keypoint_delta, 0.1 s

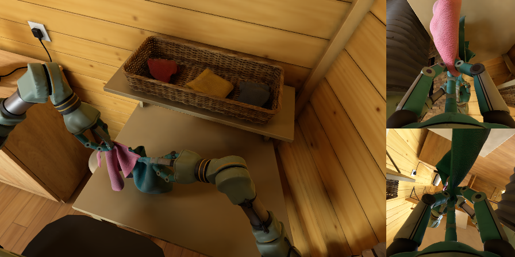R -62 594 332, -80 47 38, -46 -6 -89, 3, tips 0 -2 147, 11 8 148, -10 7 147. L -218 585 378, 44 88 -18, 8 16 98, 1, tips 0 10 148, 0 -6 146, -9 -3 148. Base. Camera 874, 6 79 61, 100 -7 0

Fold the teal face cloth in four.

R500500500521502542478497458t500534471i459474458m539475459 L496500501504510555496492446t500463471i465527457m544523453 B500500500
